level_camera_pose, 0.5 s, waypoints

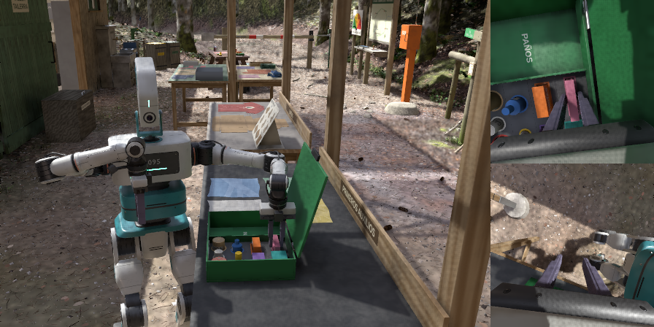R -367 706 1448, -1 100 0, -33 0 94, 51. L 121 844 1513, 0 99 10, 100 0 5, 28. Base. Camera 903, 0 33 94, 100 -1 0
R408676612499600500467500594051 L530711628500599510600500505028 B500500500

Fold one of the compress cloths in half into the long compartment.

R413679615500600501462499593048 L530704628500599511600499505028
